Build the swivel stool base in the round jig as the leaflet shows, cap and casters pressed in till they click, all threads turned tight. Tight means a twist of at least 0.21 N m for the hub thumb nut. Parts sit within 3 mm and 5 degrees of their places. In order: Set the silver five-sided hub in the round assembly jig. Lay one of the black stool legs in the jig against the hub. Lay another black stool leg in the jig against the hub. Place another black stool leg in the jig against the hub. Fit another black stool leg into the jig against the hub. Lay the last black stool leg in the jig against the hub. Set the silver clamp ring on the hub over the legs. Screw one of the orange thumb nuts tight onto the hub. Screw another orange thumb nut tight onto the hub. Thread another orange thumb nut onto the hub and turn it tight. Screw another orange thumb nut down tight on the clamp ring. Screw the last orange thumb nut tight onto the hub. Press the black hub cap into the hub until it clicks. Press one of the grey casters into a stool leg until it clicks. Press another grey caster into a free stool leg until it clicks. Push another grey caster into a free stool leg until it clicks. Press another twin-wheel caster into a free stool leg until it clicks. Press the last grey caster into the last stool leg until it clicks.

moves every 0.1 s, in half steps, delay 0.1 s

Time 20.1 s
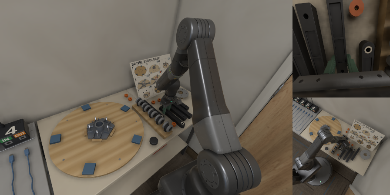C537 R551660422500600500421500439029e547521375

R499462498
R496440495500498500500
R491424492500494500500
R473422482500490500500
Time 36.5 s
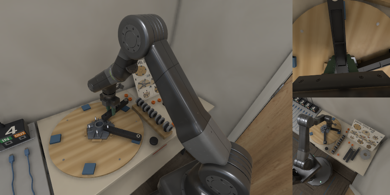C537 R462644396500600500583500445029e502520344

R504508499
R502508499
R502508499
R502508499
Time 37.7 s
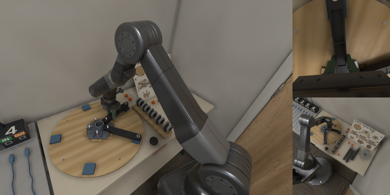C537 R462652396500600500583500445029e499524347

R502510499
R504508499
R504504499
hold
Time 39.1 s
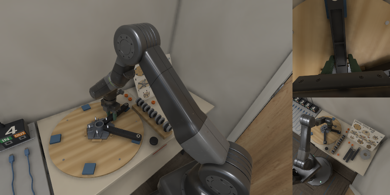C537 R462652396500600500583500445039e500523347

R517442501500490500500
R542440507500482500500
R571446512500476500503
R599454518500470500500
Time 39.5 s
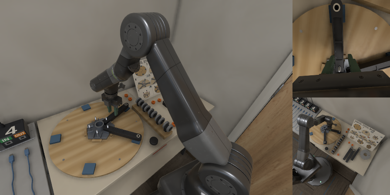C537 R471639398500600500590500455037e508514344

R614464519500466500500
R623474520500464500500
R625482522499464498500
R625486522499464498500
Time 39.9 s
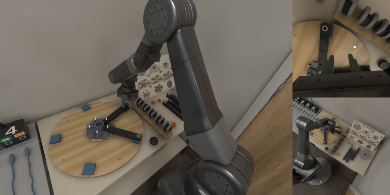C537 R496633403500600499598500481040e523506346

R625492522500464500500
R625496522502464499500
R625498520501464497500
R623502520499462498500
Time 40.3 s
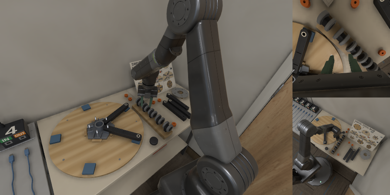C537 R520632407499600500600501504040e537502349

R625506522500464500500
R625512522502464499500
R623516520501464497500
R618524520499464498500
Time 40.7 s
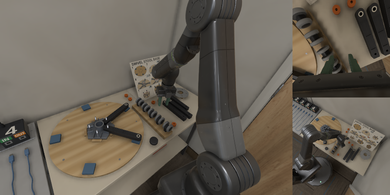C537 R551635412500600500594500535040e550503355

R616532520500464500500
R602540516502466499500
R580548511501472497500
R546548506501480497500
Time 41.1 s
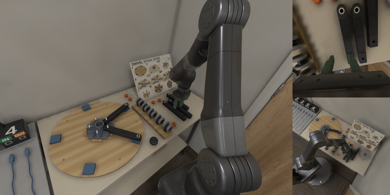C537 R571642416499600500584501555040e561509365

R518542503502488499500
R504524499
R499508498
hold
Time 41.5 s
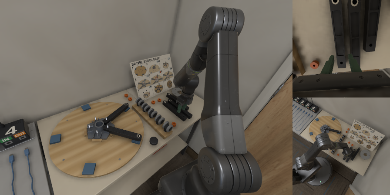C537 R575650417500600500579500561040e562513369

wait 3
R497498499
R497498497
hold
hold
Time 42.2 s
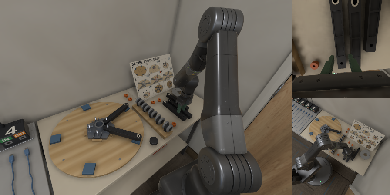C537 R575650417500600500579500561040e562512369

R499510498
R499522498
R499532498
R499538496
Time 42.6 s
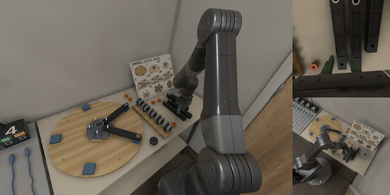C537 R575653417500600500579500561040e561515372

R499532496
R499522496500500500475
R499510498
hold
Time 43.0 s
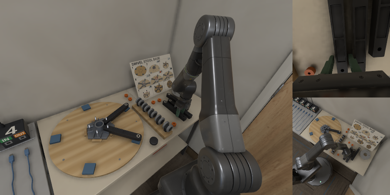C537 R575660416500600500579500561040e561519375

hold
hold
hold
R501496497
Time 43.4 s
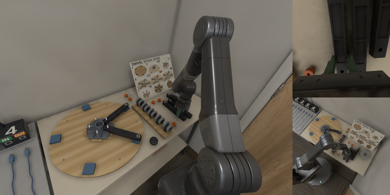C537 R575660416500600500579500561029e561519375

R501482497
R497464497
R485446492
R470432485
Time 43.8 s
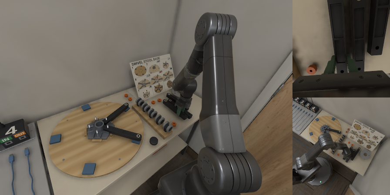C537 R573651415500600500579500561029e561514371

R442430471
R417436458
R402448453
R399458449
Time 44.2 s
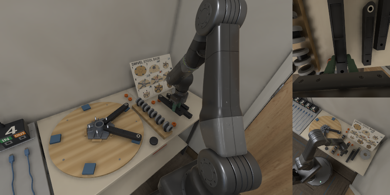C537 R557640408500600500579500561029e552504357

R394466449
R394472447
R391478446500492500500
R391480446501480502500
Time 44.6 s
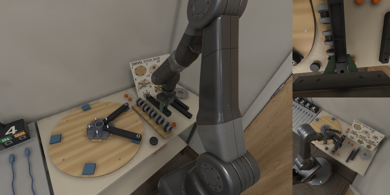C537 R534634397501600500578499563029e541498345

R391484446499450503500
R394486447499418503500
R392490447500404500500
R390492448501400502500
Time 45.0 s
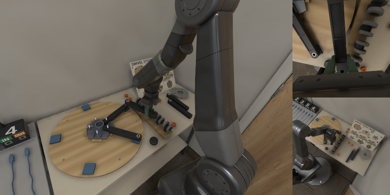C537 R508631384501600500527500596029e531497335

R389494446499400503500
R391498446499400503500
R389500446501400502500
R389502446501398502500
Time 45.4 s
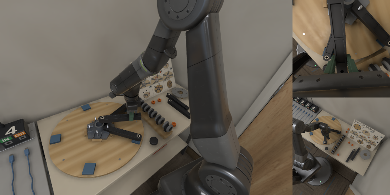C537 R487630374500600500463500593029e521499328

R391504446498398501500
R392508447498400501500
R395514451499404503500
R402518453499410503500
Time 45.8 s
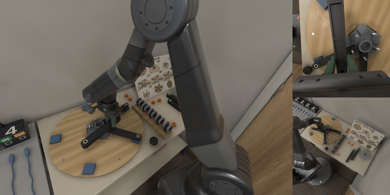C537 R463632362501600500410501543029e509504322

R422522461499424503500
R442526473499440503500
R468526485501464502500
R489524493501482502500
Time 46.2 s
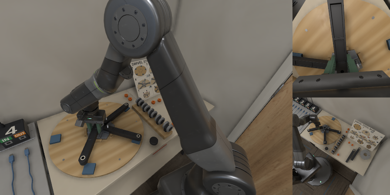C537 R449639356500600500400500497029e499510320

R501514497
hold
R502498499
hold
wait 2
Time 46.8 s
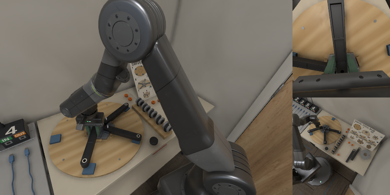C537 R449640355500600500400500496029e498511320

R504498501
hold
hold
R504496499
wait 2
R502498499
R501500497
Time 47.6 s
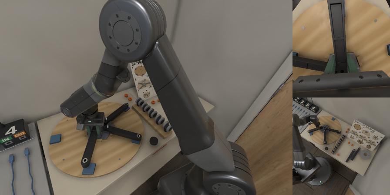C537 R450640356500600500400500496029e498511320

R501502497
R503506497
R503508497
R502510499
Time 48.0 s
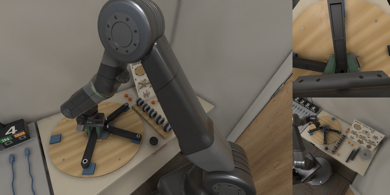C537 R450642355500600500400500496029e497512320

R502510499
R502508499
R502508499
R502508499
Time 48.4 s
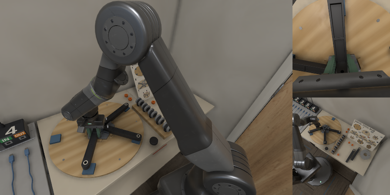C537 R450644355500600500400500496029e496513321

R502508499
R504508499
R504510499
R502510499
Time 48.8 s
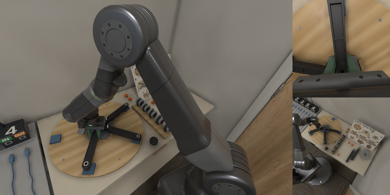C537 R450647355500600500400500496029e495514321

R502508499
R501508497
R501508497
R502508499
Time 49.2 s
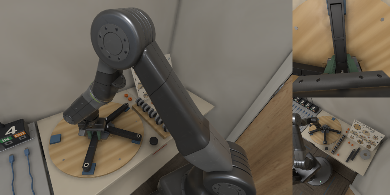C537 R450649355500600500400500496029e493516322

R504508499
R504510499
R502510499
R502508499
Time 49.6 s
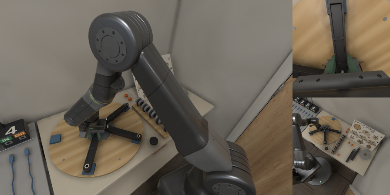C537 R450652355500600500400500496029e492517322

R502508499
R502508499
R502506499
hold
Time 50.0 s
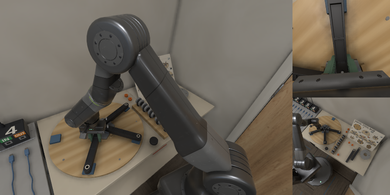C537 R450654355500600500400500496029e491519323

R502498499
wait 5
R502498499500500500510
R502498499500500500508
hold
hold
hold
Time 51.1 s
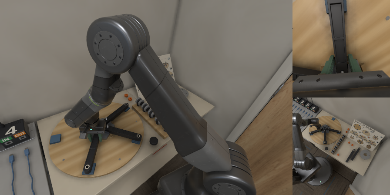C537 R450654355500600500400500496039e491519323

R504484499
R504466499
R502446499
R502432499
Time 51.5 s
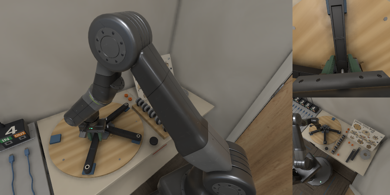C537 R450649355500600500400500496037e494515321

R513438506500508500500
R528454516500518500500
R555468532500530500500
R580474549500542500503
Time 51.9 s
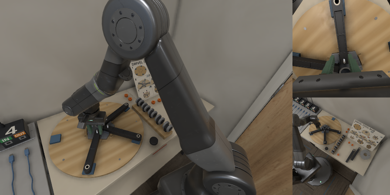C537 R454637358500600500400500505037e503507321

R596478561500550500500
R604482565499552498500
R608486565499554498500
R608490565502556499500
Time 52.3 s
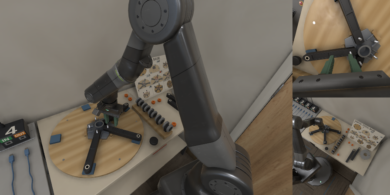C537 R478633373500600499411500546040e515502329

R609494567502556499500
R609494567500554500500
R609496567499554498500
R609498567501556497500
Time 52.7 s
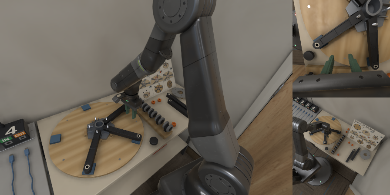C537 R498632386500600499434500575040e526500337

R609500567502556499500
R608500565500554500500
R606502566499554498500
R607504568501554497500
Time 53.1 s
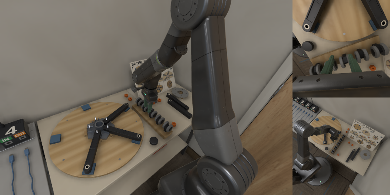C537 R521632401500600499470501596040e537501347

R607506568502554499500
R606508566502556499500
R606510566501556497500
R606512566499554498500
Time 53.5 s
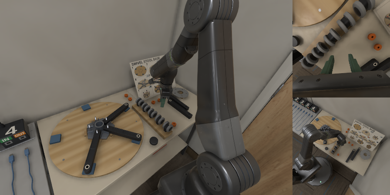C537 R548634418500600499518501598040e548505358

R606514566500554500500
R606518566502556499500
R604522565502554499500
R601528561501552497500
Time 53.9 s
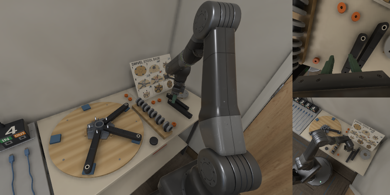C537 R568638431500600499552501586040e560513369

R585536554501548497500
R566542541502540499500
R539540523502528499500
R515534508502516499500
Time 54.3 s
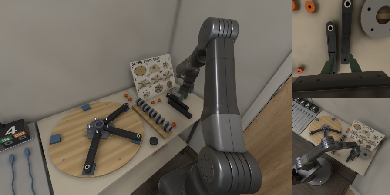C537 R586647442500600500578501562040e568523379

R503520501
hold
R499498498500500500500
hold
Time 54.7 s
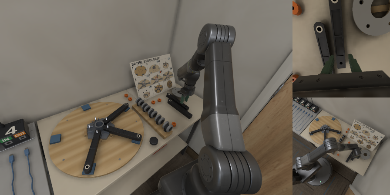C537 R586650442500600500580500560040e569525380

R497500499500500500496
R497506497
R497516497
R497528497500502500500
R499538498
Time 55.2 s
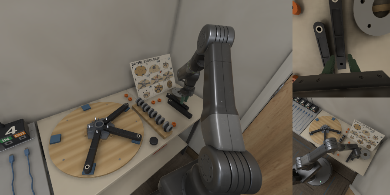C537 R586654442500600500580500560036e568527382

R499534498
R499524498502500499479
R499512496
hold
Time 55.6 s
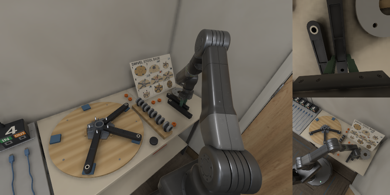C537 R586658442500600500580500559029e568530384

R499496496
R499478496
R499452496
R494434496
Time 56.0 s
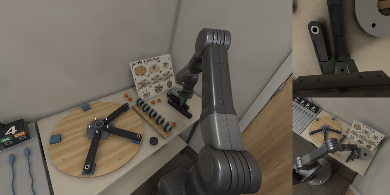C537 R586652442500600500581500559029e568527382

R475436489
R451446480
R426456468500498500500
R407462455
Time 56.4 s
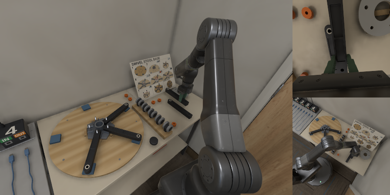C537 R576642438500600500580500560029e563518374

R398468446
R396474440
R396480435
R396482435
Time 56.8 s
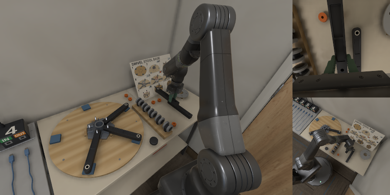C537 R554637426501600500580500560029e551509364

R394484436
R393488439499498503500
R392490443
R391492450500498500500
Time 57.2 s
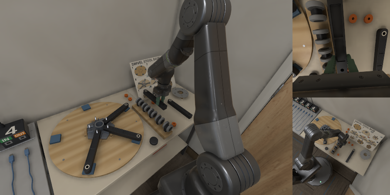C537 R527634411500600500579500561029e539505354

R386494456
R384494463
R382494470
R380496477
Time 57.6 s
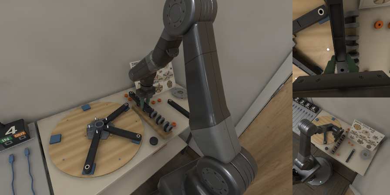C537 R505634404501600500579499561029e527505348

R380498481501498502500
R380498483
R381498485
R380500487
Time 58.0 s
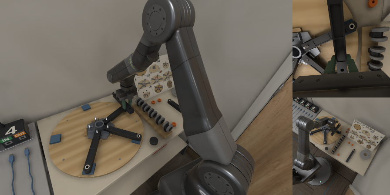C537 R478634401501600500579499562029e514511344

R379502485
R380502483501498502500
R386504479
R391508477
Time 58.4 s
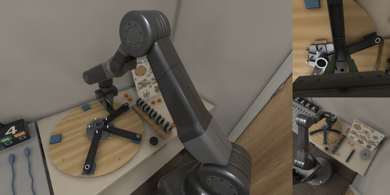C537 R449635396501600500578499562029e500519342

R409510480
R433512482
R463516489
R485518494
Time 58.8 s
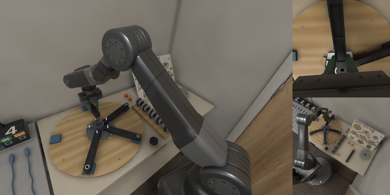C537 R436638393501600500578499562029e492527340

R499514498
hold
hold
hold
hold
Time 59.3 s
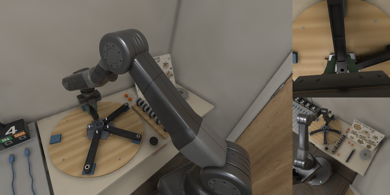C537 R436640393500600500578500562029e491529340

R503498501501500502500
R503502501
R503506501
R502508499
R502508499
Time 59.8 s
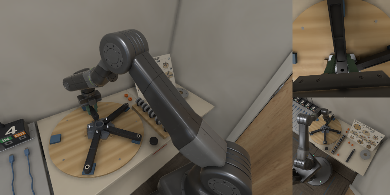C537 R436642393500600500578500562029e491529341

R502508499
R502508499
R502508499
R502508499
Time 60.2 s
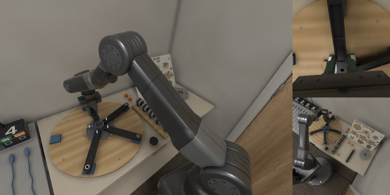C537 R436644393500600500578500562029e490531341

R502508499
R502508499
R502508499
R502514499
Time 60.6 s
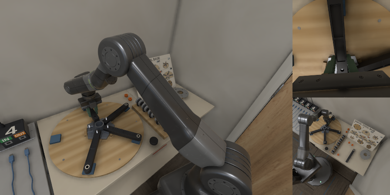C537 R436646393500600500578500562029e489532342

R502498499
hold
hold
hold
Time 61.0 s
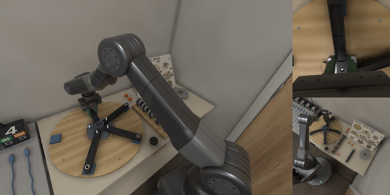C537 R436646393500600500578500562029e489531342

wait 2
R502490499
R502484499
hold
R504494499
